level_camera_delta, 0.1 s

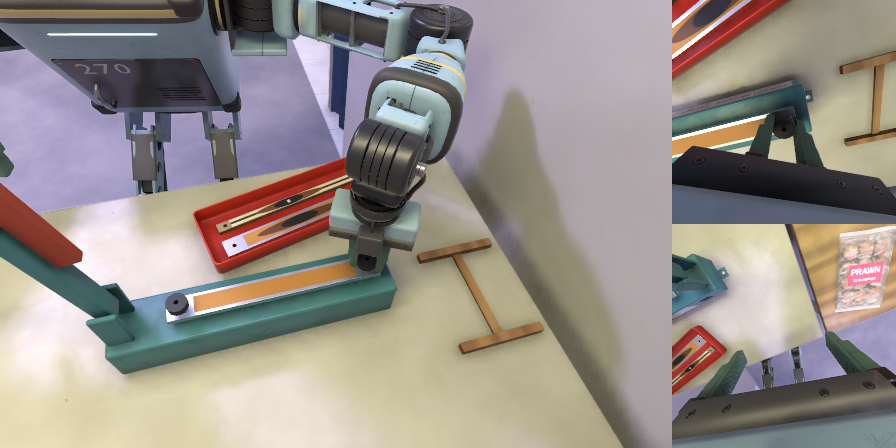R -457 393 374, 0 100 0, -100 0 -8, 110. L 69 533 342, 1 100 0, 98 -1 -21, 28. Base. Camera 636, 3 79 61, 100 -4 0

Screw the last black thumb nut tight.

R500500500 L500500500501499499515 B500500500
